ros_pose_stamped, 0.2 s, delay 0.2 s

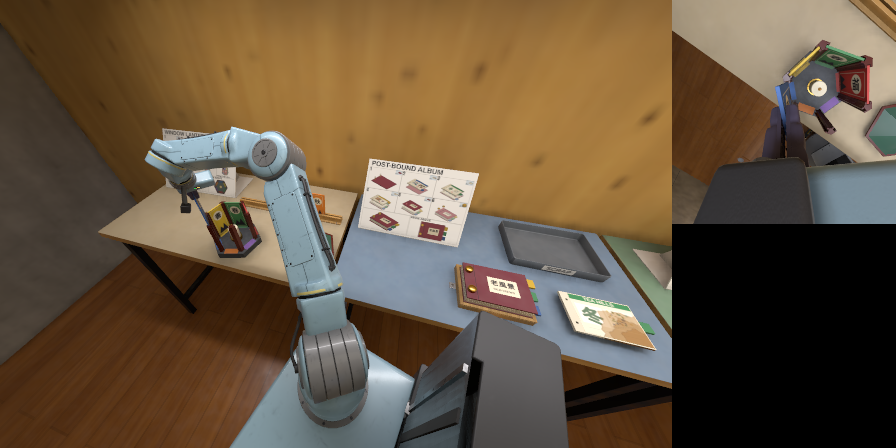R 710 -173 270, 38 -20 -90, -47 -88 0, 3. Camera -18 115 738, 37 -62 -69, -86 -52 0
pose: {position: {x: 0.7097, y: -0.1732, z: 0.2699}, orientation: {x: 0.946, y: -0.237, z: 0.215, w: 0.053}}
gripper: {position: 0.0028}

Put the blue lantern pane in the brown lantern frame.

pose: {position: {x: 0.7101, y: -0.1735, z: 0.1916}, orientation: {x: 0.946, y: -0.237, z: 0.215, w: 0.053}}
gripper: {position: 0.0000}
